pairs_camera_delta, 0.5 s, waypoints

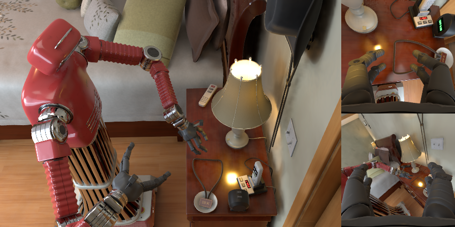R -75 160 1111, 50 -55 67, 78 62 -7, 126, tips 18 -74 147, 18 74 147, -18 74 147, -18 -74 147. L 155 156 1679, 61 65 45, -11 63 -77, 61, tips 18 39 146, 18 -38 147, -18 -37 147, -18 37 147. Camera 2263, -7 -64 -76

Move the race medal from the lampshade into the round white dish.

R: position x=+0 y=+0 z=+0 rotation rx=+0.0 ry=+0.0 rz=+0.1 | L: position x=-22 y=-24 z=-18 rotation rx=-0.6 ry=+0.0 rz=+0.1 grip=+4 thumb thumb_x=+0 thumb_y=+3 thumb_z=+0 index index_x=+0 index_y=-3 index_z=+0 middle middle_x=+0 middle_y=-4 middle_z=+0 ring ring_x=+0 ring_y=+3 ring_z=+0
